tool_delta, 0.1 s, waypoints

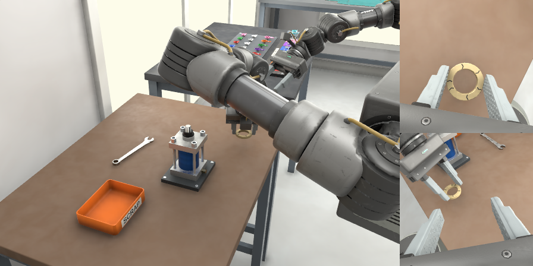R 217 503 1106, -69 50 -52, -60 0 80, 66. L 132 599 986, 4 87 48, 100 -1 -7, 48. Base. Camera 658, 0 53 85, 100 0 0

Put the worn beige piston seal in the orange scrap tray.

R501499500500500498500 L501472442507496486485 B500500500
